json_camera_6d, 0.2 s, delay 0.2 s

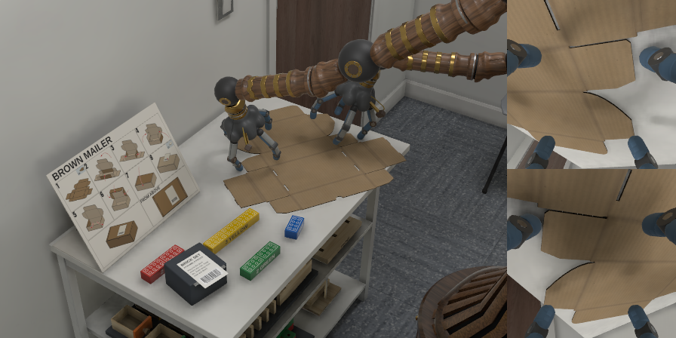R 275 -144 2500, -40 70 59, -91 -38 -16, 150, tips 0 -84 179, 85 0 179, 0 85 179, -85 0 179. L 0 -71 2409, 25 53 81, -53 77 -34, 147, tips 0 82 179, 84 0 179, 0 -84 179, -84 0 179. Base. Camera 1445, -1 -80 -60
{"right": {"position": [0.275, -0.144, 2.500], "rotation": [-0.113, 0.599, -0.793, -0.911, -0.382, -0.159], "gripper": 0.150, "thumb": [0.000, -0.084, 0.179], "index": [0.085, 0.000, 0.179], "middle": [0.000, 0.085, 0.179], "ring": [-0.085, 0.000, 0.179]}, "left": {"position": [0.000, -0.071, 2.409], "rotation": [0.807, 0.346, -0.478, -0.535, 0.772, -0.343], "gripper": 0.147, "thumb": [0.000, 0.082, 0.179], "index": [0.084, 0.000, 0.179], "middle": [0.000, -0.084, 0.179], "ring": [-0.084, 0.000, 0.179]}, "base": [0.000, 0.000, 0.000]}

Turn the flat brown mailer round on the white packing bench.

{"right": {"position": [0.272, -0.138, 2.492], "rotation": [-0.113, 0.599, -0.793, -0.907, -0.388, -0.164], "gripper": 0.151, "thumb": [0.000, -0.085, 0.179], "index": [0.084, 0.000, 0.179], "middle": [0.000, 0.084, 0.179], "ring": [-0.084, 0.000, 0.179]}, "left": {"position": [0.020, -0.065, 2.401], "rotation": [0.812, 0.343, -0.471, -0.523, 0.787, -0.328], "gripper": 0.154, "thumb": [0.000, 0.089, 0.179], "index": [0.085, 0.000, 0.179], "middle": [0.000, -0.085, 0.179], "ring": [-0.085, 0.000, 0.179]}, "base": [0.000, 0.000, 0.000]}
